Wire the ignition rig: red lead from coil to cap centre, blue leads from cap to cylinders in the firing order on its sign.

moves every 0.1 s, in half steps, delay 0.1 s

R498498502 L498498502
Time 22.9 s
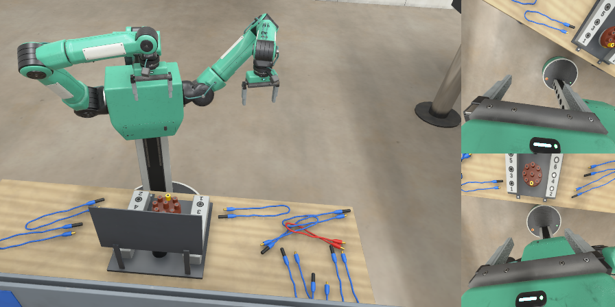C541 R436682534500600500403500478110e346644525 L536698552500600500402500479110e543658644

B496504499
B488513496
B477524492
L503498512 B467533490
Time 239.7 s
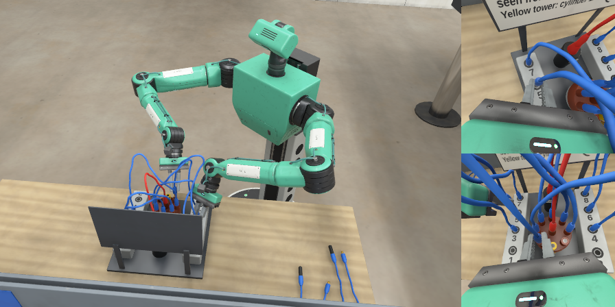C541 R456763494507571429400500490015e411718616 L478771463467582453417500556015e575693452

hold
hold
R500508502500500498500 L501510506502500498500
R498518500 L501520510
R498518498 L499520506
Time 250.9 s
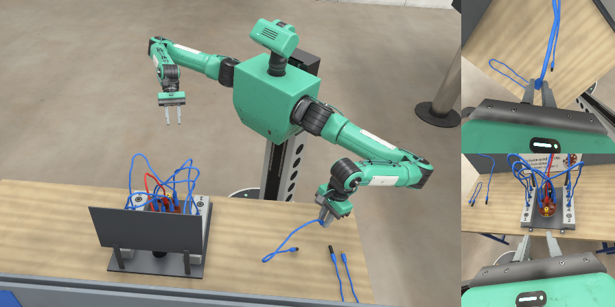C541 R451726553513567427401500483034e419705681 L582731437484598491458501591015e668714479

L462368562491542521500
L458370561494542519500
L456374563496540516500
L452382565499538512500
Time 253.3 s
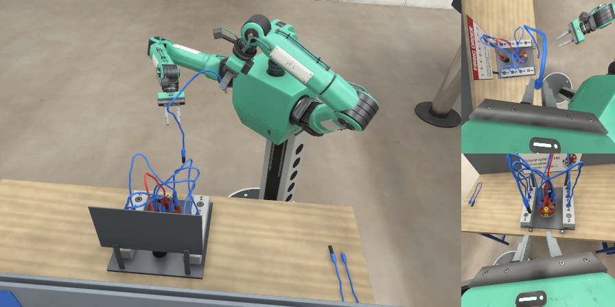C541 R451726553513567427401500483034e419705681 L498651506460591514533501594015e597646472

L485494510
L493496507
hold
hold
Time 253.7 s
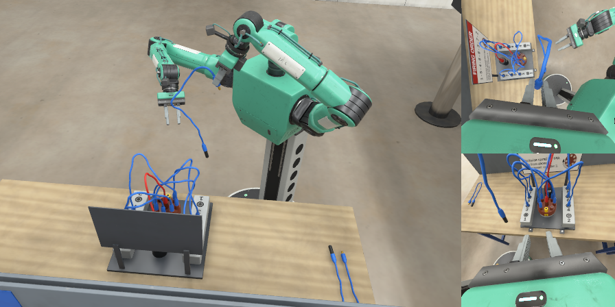C541 R451726553513567427401500483034e419705681 L494650509460590514533501594015e593645474

L504498500
hold
hold
hold
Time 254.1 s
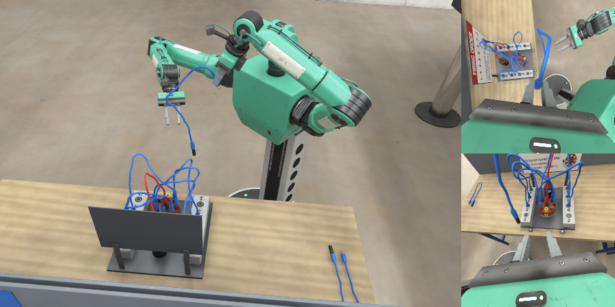C541 R451726553513567427401500483034e419705681 L494650509459590514533501594015e593645474

hold
L506498499
hold
hold
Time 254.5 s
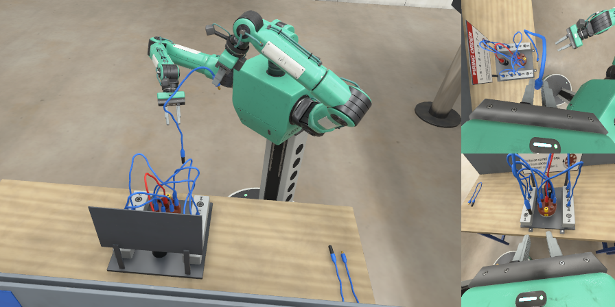C541 R451726553513567427401500483034e419705681 L494650509460590514533501594015e593645474

L504500500
hold
hold
hold
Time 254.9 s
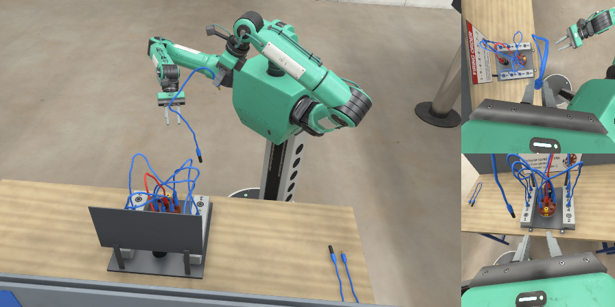C541 R451726553513567427401500483034e419705681 L494650508460590514533501594015e593645473

hold
hold
hold
hold
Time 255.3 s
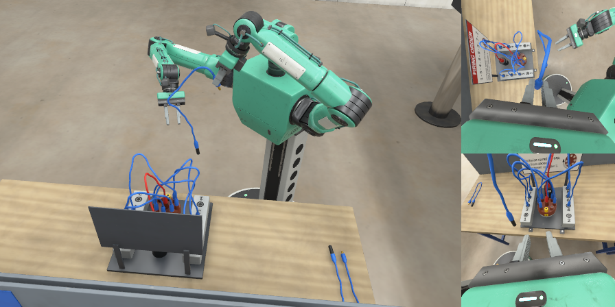C541 R451726553513567427401500483034e419705681 L494650508460590514533501594015e593645473

hold
hold
hold
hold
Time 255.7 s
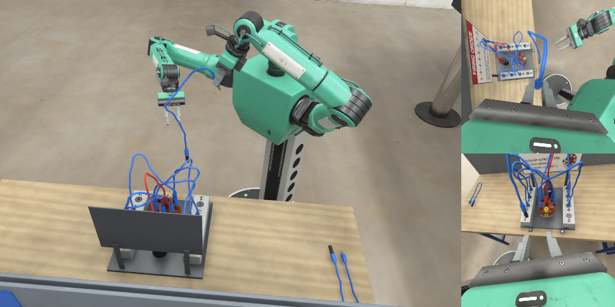C541 R451726553513567427401500483034e419705681 L494650508460590514533501594015e593645473

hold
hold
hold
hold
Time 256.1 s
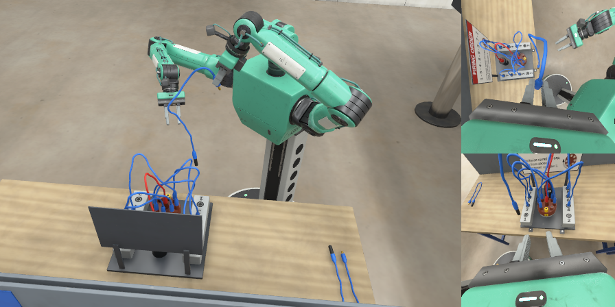C541 R451726553513567427401500483034e419705681 L494650508460590514533501594015e593645473

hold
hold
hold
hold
